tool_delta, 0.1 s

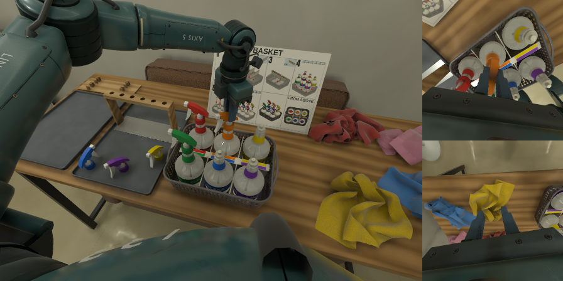R 397 323 129, 1 99 17, -100 0 7, 34. L 54 376 441, 0 100 0, 45 0 -89, 14. Base. Head 15 48. Camera 1379, 0 74 67, 100 0 0

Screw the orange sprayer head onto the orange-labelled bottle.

R498500501500500500500 L498500521499498556486 B500500500
